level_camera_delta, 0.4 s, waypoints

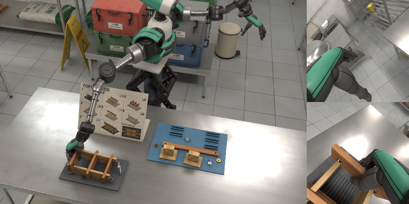R -412 1452 1073, 13 98 -16, -99 14 3, 3, tips 19 32 125, 17 53 124, 6 47 63, -10 44 56, -22 42 51. L 600 1055 1685, 0 100 0, -93 0 36, 96, tips 15 12 123, 21 -106 124, 4 -106 125, -13 -107 122, -28 -104 102. Base. Camera 2330, 0 69 72, 100 -1 0

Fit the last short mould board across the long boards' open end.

R500501501498497495497t498510497i501494498m500498500r500500500l501500500 L500500500 B500500500
